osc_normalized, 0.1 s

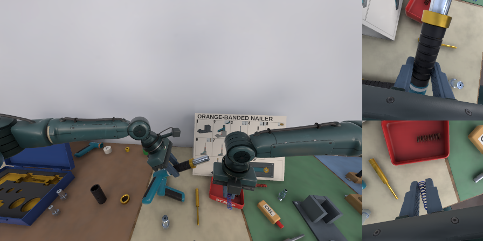R 360 -130 112, 1 -8 -100, -16 -98 8, 12. L 414 53 144, -1 -52 -85, -100 1 0, 29. Base. Camera 120 8 526, 86 8 -50, 9 -100 0

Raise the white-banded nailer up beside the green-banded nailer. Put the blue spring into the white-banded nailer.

[0.026, -0.078, 0.124, -0.064, -0.028, -0.175, 1.00, 0.000, 0.000, 0.000, 0.000, 0.000, 0.000, 0.99, 0.000, 0.000, 0.000]
